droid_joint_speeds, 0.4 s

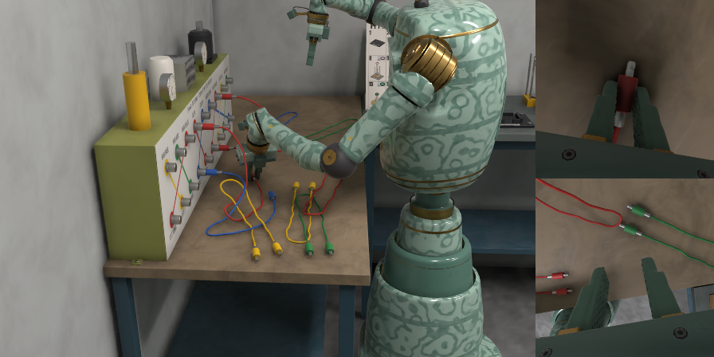R joints 94 77 -67 131 139 -124 97, 372 -324 1115, 17 1 -98, 2 -100 -1, 34. L joints 43 4 -44 77 64 -93 7, 527 -20 836, 20 -38 -90, -90 -44 -1, 17. Torso joints 348. Base. Camera 240 1773 1586, 12 -91 -39, -99 -12 -3

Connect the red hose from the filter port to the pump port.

[0.00, 0.00, 0.00, 0.00, 0.00, 0.00, 0.00, 0.70, 0.03, 0.18, 0.07, 0.48, 0.33, -0.48, 0.38, 1.00, 0.000, 0.000, 0.000, 0.000]
